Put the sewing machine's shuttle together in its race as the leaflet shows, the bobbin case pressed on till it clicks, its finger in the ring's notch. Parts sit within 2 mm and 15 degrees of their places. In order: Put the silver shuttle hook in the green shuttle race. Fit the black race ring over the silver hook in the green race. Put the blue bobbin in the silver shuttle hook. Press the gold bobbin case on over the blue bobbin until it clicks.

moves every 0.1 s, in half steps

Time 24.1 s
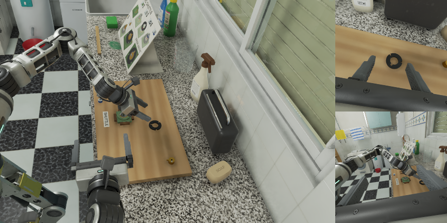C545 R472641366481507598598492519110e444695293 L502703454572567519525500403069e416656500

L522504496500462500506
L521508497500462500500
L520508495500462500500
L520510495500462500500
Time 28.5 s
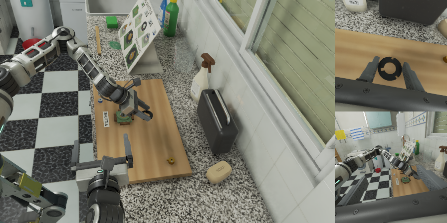C545 R472641366481507598598492519110e444695293 L502706455574567507508501400052e412657502

L478494501498538501500
L479496503498538501500
L479496503500538500500
L481496502500536500500
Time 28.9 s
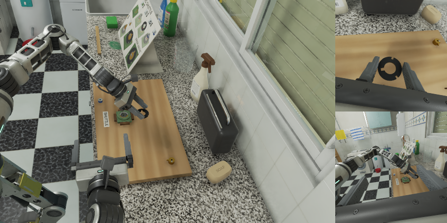C545 R472641366481507598598492519110e444695293 L498705455573567486480500402052e402658507

L478498501500536500500
L479498503500538500500
L479498503502538499500
L478498501502538499500
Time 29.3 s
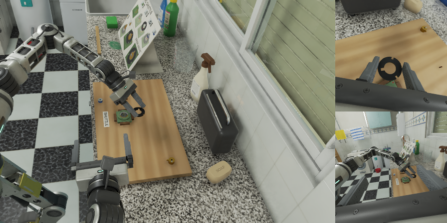C545 R472641366481507598598492519110e444695293 L494704456567567467455500411052e395660509

L478500501500538500500
L478500501500540500500
L478500501500540500500
L478498501500538500500
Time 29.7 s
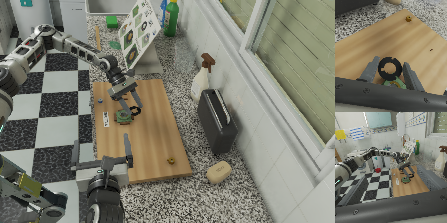C545 R472641366481507598598492519110e444695293 L489704456555567450432500426052e392662510

L478500501500538500500
L478502501500538500500e512498497
L478502501500538500500e514496496
L479502503500538500500
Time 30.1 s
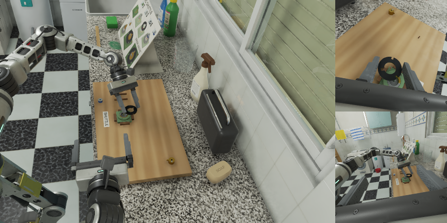C545 R472641366481507598598492519110e443695293 L485704457539567437415500448052e394662510

L479502503500538500500
L481502502500538500500
L481504502500538500500
L483506501500538500500
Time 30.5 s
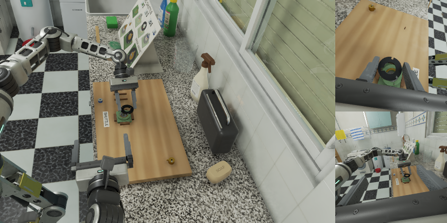C545 R472641366481507598598492519110e444695293 L480705457520567428404500473052e398662508

L483508501500538500500
L486510502500538500500
L487512501500536500500
L490514502502532499500
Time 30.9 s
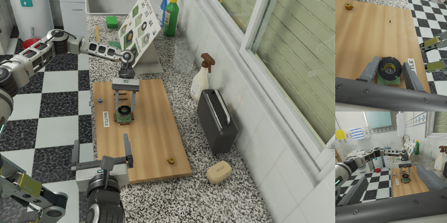C545 R472641366481507598598492519110e444695293 L477707458500567425400500500052e406663506

L494514501502524499500
L497516499500516500500
L500512500
hold
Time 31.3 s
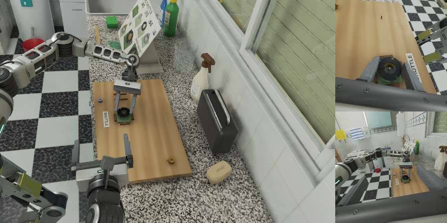C545 R472641366481507598598492519110e444695293 L476710458490567426401500513052e410664503

hold
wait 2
L500502500500502500500
L500504500
L500508500
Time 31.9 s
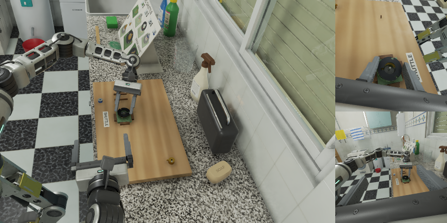C545 R472641366481507598598492519110e444695293 L476710458490567426401500514052e411664503

L500508500
L500508500
L500508500
L500508500
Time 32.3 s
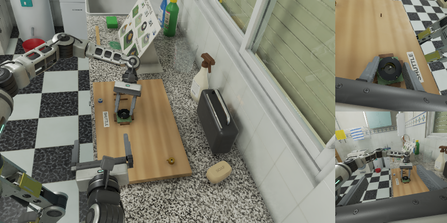C545 R472641366481507598598492519110e444695293 L476712458490567426401500514052e411665503

L500506500e499494498
hold
hold
hold
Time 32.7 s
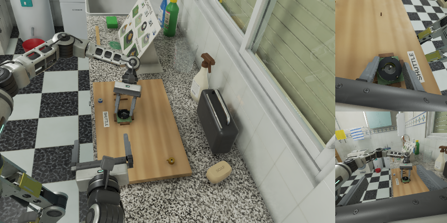C545 R472641366481507598598492519110e444695293 L476713458490567426401500514052e411664503

L500500500500500500510
L500500500500500500509
hold
hold
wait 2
